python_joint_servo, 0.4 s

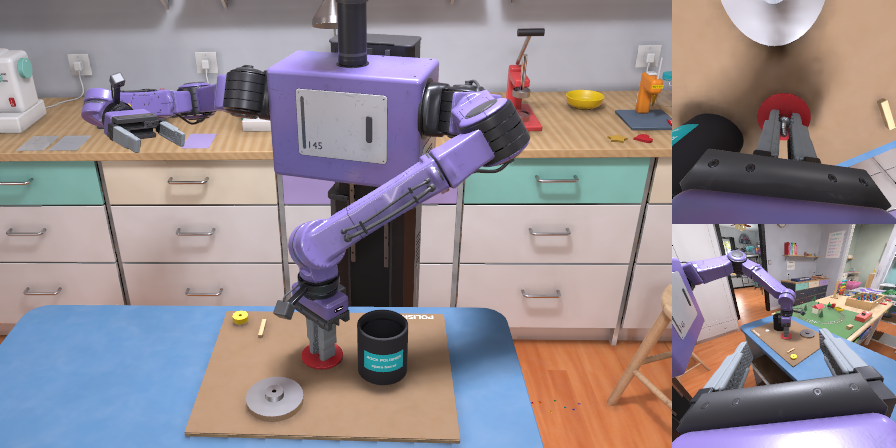R joints 116 133 75 131 0 -83 122, 322 -320 294, 39 91 -12, 91 -37 18, 94. L joints 107 23 54 91 87 73 10, 518 98 27, 0 0 -100, -48 -88 0, 16. Torso joints 708. Camera 1386 466 773, -82 -32 -47, -35 94 -3
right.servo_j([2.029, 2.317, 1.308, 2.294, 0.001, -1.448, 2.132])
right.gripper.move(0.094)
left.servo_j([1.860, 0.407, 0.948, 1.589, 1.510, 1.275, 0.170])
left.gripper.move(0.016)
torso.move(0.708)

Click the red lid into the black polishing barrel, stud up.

right.servo_j([2.029, 2.319, 1.309, 2.295, 0.002, -1.450, 2.133])
left.servo_j([1.933, 0.428, 0.968, 1.619, 1.537, 1.341, 0.136])
left.gripper.move(0.000)
